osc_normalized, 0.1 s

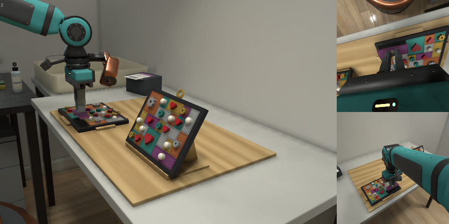R 408 -169 68, 0 0 -100, 21 98 0, 13. Camera -31 -959 354, 68 66 -32, 70 -71 3

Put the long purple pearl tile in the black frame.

[-0.004, 0.000, -0.022, 0.000, 0.000, 0.000, 1.00]
